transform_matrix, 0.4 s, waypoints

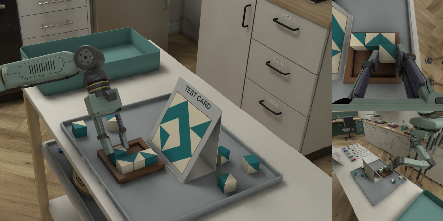R 706 21 70, 4 -65 -76, -100 -6 0, 34. Base. Camera 334 -933 828, 40 74 -53, 89 -46 4
matrix: 0.048 -0.998 0.039 0.706 -0.761 -0.062 -0.646 0.021 0.647 0.001 -0.762 0.070; gripper: 0.034
base: 0.000 0.000 0.000

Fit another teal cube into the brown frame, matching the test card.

matrix: 0.048 -0.998 0.040 0.705 -0.761 -0.062 -0.646 0.021 0.647 0.001 -0.763 0.059; gripper: 0.000
